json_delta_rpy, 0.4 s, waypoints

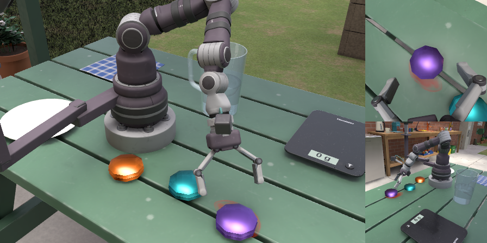R 310 -116 66, 44 -34 -83, -64 -77 -2, 92. Camera 519 -568 520, -48 69 -54, 82 57 0

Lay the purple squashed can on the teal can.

{"arm": {"position": {"x": 17.8, "y": -12.4, "z": -45.2}, "rotation": {"roll": -2.3, "pitch": -1.0, "yaw": 1.3}}}
